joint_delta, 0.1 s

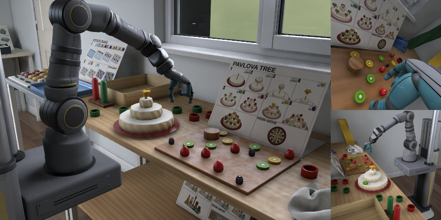R joints -7 4 -1 113 -42 52 86, 471 -44 179, 0 0 -100, 56 -83 0, 33, tips 12 8 104, 12 70 106, 5 37 62. Torso joints 468. Base. Camera -300 -832 515, 63 71 -32, 75 -67 -1

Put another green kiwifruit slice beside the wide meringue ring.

R515542475572429409596499t500500500i500500500m500500500 B500500500
